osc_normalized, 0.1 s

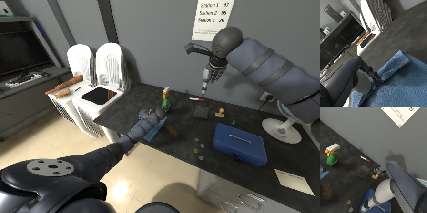R 610 21 380, 0 0 -100, 100 0 0, 96, tips 15 -12 123, 21 106 124, 4 106 125, -13 107 122, -28 104 102. L 577 364 28, 3 28 -96, -24 -93 -28, 1, tips 14 -31 124, 24 -46 124, 7 -47 126, -10 -43 56, -22 -42 51. Camera 127 34 636, 69 31 -66, 41 -91 0

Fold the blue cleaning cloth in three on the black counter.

[0.000, 0.000, 0.000, 0.000, 0.000, 0.000, -1.00, 0.000, 0.000, 0.000, 0.000, 0.000, 0.000, 0.000, 0.000, 0.000, 0.000, 0.000, 0.000, 0.000, 0.000, 0.000, 0.000, 0.000, 0.000, 0.000, 0.000, 0.000, 1.00, 0.000, 0.000, 0.000, 0.000, 0.000, 0.000, 0.000, 0.000, 0.000, 0.000, 0.000, 0.000, 0.000, 0.000, 0.000]
